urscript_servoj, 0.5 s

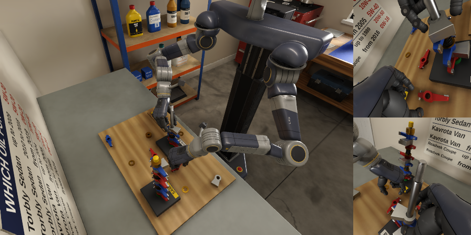R joints 41 62 -83 107 58 -59 50, 460 6 166, -17 44 -88, 93 36 0, 23, tips 15 19 124, 15 71 126, 6 44 74, -10 40 66, -21 39 59. L joints 51 54 -81 93 60 -63 -10, 517 130 78, 0 0 -100, -70 71 0, 25, tips 16 -19 124, 15 -74 125, 6 -43 74, -10 -40 66, -21 -39 60. Torso joints 585. Base. Camera 792 462 808, -43 -55 -72, -79 61 1
servoj([0.7232, 1.0827, -1.4493, 1.8643, 1.0182, -1.0246, 0.8669]) # right
rq_move(193) # right
set_thumb([0.015, 0.019, 0.124]) # right
set_index([0.015, 0.071, 0.126]) # right
set_middle([0.006, 0.044, 0.074]) # right
set_ring([-0.010, 0.040, 0.066]) # right
set_little([-0.021, 0.039, 0.059]) # right
servoj([0.8847, 0.9368, -1.4050, 1.6237, 1.0428, -1.0925, -0.1780]) # left
rq_move(189) # left
set_thumb([0.016, -0.019, 0.124]) # left
set_index([0.015, -0.074, 0.125]) # left
set_middle([0.006, -0.043, 0.074]) # left
set_ring([-0.010, -0.040, 0.066]) # left
set_little([-0.021, -0.039, 0.060]) # left
set_torso([0.585])
set_base([0.000, 0.000, 0.0000])

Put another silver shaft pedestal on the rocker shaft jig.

rq_move(219) # right
set_thumb([0.015, 0.027, 0.124]) # right
set_index([0.015, 0.066, 0.126]) # right
set_little([-0.021, 0.039, 0.060]) # right
rq_move(191) # left
set_thumb([0.016, -0.020, 0.124]) # left
set_ring([-0.010, -0.041, 0.065]) # left
set_base([0.000, 0.000, -0.0001])
